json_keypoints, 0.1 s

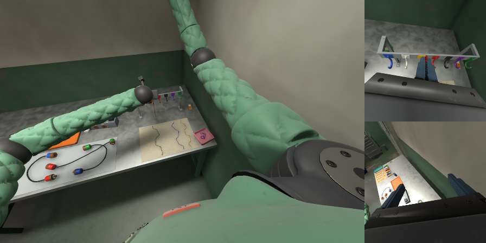R 1099 -188 706, 52 69 -50, 80 -60 0, 110. L 795 -126 254, 75 -27 -60, -34 -94 0, 3. Camera 140 -34 721, 60 -28 -75, -42 -91 0
{"right": {"points": [1037.3, -271.5, 765.6, 1047.2, -149.4, 705.6, 1151.5, -226.9, 705.7]}, "left": {"points": [704.8, -93.1, 325.2, 791.4, -136.7, 253.5, 799.2, -114.9, 253.5]}}

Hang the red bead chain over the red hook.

{"right": {"points": [1037.3, -271.7, 765.6, 1047.2, -149.5, 705.6, 1151.6, -227.1, 705.7]}, "left": {"points": [706.4, -121.5, 319.4, 795.6, -160.3, 248.5, 801.7, -141.3, 248.5]}}
